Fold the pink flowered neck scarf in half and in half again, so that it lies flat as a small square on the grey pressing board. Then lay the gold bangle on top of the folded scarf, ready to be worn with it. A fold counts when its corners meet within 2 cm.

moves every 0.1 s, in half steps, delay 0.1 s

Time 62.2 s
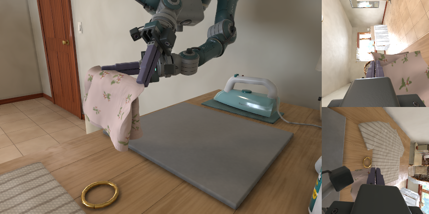C519 R490529362475570433449432447002e459458415 L462526388404508475507600507002e552502443

R537514521500500502500 L541514519
R557526535502502502500 L561526532500502500500
R567534545 L571534545
R566542553502504500500 L568540555500504500500
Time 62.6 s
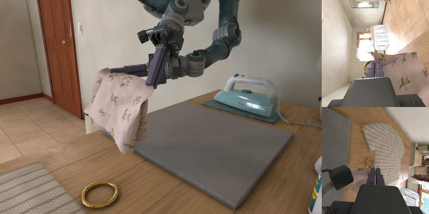C519 R498532367474570434450432447002e469462415 L470530392403508475507599507002e562506449

R559546559502504500500 L561546562502506500500
R549550564506506497500 L552550568504508497500
R541552563507508495500 L546552570505510495500
R533556564509510493500 L540556573507512493500
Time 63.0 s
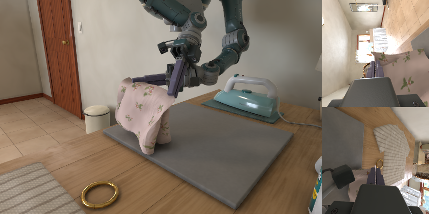C519 R509541378472572436447433448002e479470419 L482539404403510479508599509002e572510458

R531558562509510491500 L538560573509514493500
R531562562511510488500 L538562571511514490500
R531564560512510486500 L540564567511512488500
R532568558516510484500 L541570565514512484500
